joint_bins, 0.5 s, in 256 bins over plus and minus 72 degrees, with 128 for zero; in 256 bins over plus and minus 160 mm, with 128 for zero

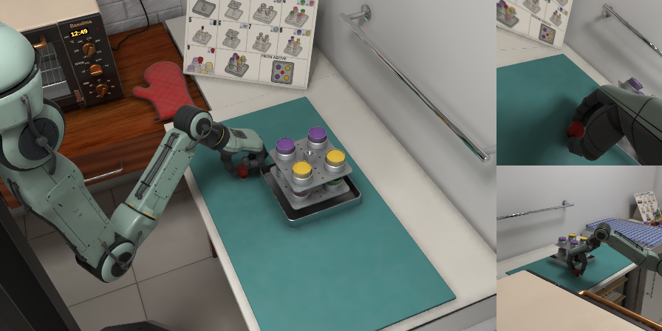R joints -46 2 118 -15 -86 22, 442 323 840, 0 0 -100, 94 34 0, 31, tips 19 28 148, 31 77 150, 8 78 150, -13 48 80. Torso joints 623. Camera 385 -657 1866, 5 69 -72, 99 -13 -6

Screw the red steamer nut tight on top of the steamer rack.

128 128 128 128 128 128 29 129 135 127 128 124 127 128 125 127 128 128 123 128
